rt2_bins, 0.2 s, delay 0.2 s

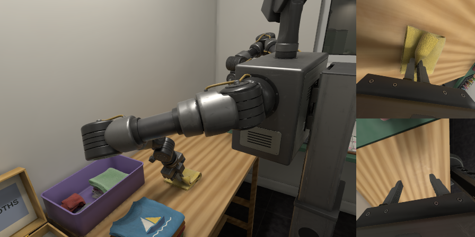R 380 -337 181, 4 0 -100, -100 -7 -4, 70. L 392 128 41, 4 -45 -89, 6 -89 45, 8. Base. Camera -161 784 662, 59 -71 -37, -78 -63 -4

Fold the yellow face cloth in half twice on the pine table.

0 128 128 128 128 128 128 92 128 126 131 129 128 128 238 128 128 128
